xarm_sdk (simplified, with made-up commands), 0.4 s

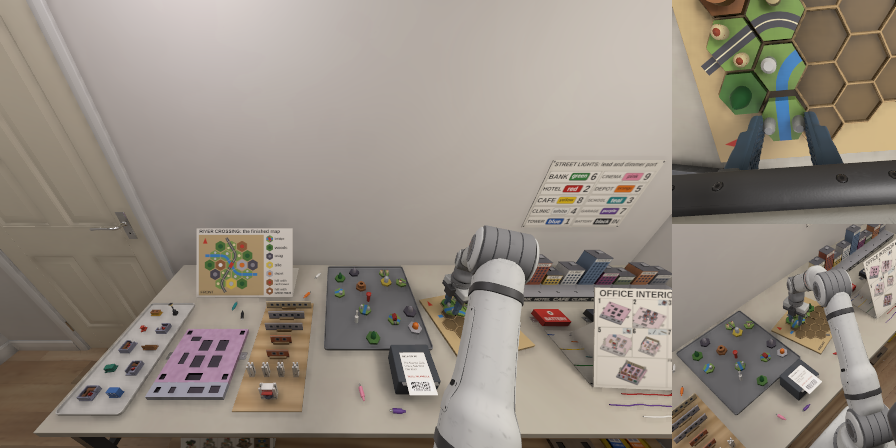R 612 -297 59, 0 0 -100, -98 -22 0, 38. Base. Camera 15 150 770, 87 0 -50, 0 -100 0
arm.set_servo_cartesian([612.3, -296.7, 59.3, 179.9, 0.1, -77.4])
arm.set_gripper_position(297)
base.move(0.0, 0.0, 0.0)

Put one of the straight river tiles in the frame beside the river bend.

arm.set_servo_cartesian([611.8, -296.5, 37.2, 180.0, 0.0, -77.4])
arm.set_gripper_position(1)
base.move(0.1, 0.0, 0.0)
